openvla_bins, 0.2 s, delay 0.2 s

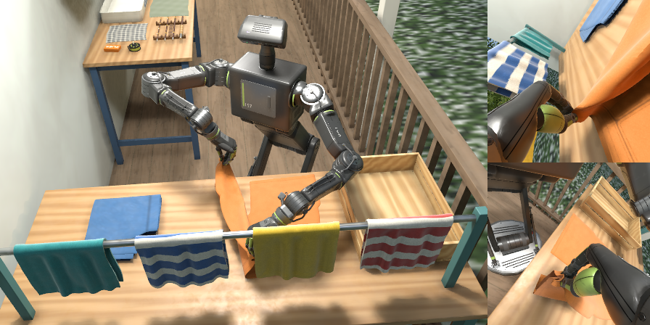R -78 -16 1750, -14 75 65, 99 5 16, 0, tips 16 39 125, 22 52 126, 8 51 125, -12 47 122, -28 49 109. L 39 299 1484, -14 92 36, 97 7 21, 0, tips 19 -43 124, 18 -57 125, 7 -49 126, -12 -47 121, -27 -49 109. Base. Camera 2119, -3 -75 -66

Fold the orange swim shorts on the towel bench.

128 128 128 128 128 128 0 128 128 128 128 128 128 128 128 128 128 128 128 128 128 128 118 129 128 128 128 128 0 128 128 128 128 128 128 128 128 128 128 128 128 128 128 128 122 136 128
